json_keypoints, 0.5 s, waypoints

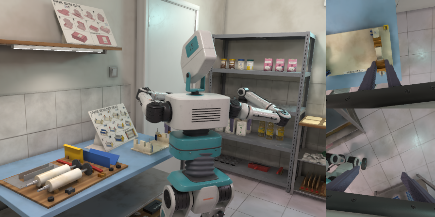R 220 -439 172, 0 0 -100, 0 -100 0, 128. L 530 -29 104, 0 0 -100, 55 -84 0, 25. Base. Camera -1222 679 635, 92 -35 -19, -35 -94 3
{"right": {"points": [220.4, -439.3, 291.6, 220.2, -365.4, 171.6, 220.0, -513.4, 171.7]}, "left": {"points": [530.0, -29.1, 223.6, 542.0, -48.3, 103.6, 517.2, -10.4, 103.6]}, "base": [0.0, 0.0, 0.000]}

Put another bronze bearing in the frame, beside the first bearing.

{"right": {"points": [219.9, -439.4, 291.8, 220.2, -365.2, 171.9, 219.9, -513.2, 171.7]}, "left": {"points": [528.5, -28.3, 196.8, 534.1, -36.8, 76.8, 522.7, -20.2, 76.8]}, "base": [-0.2, 0.0, 0.000]}
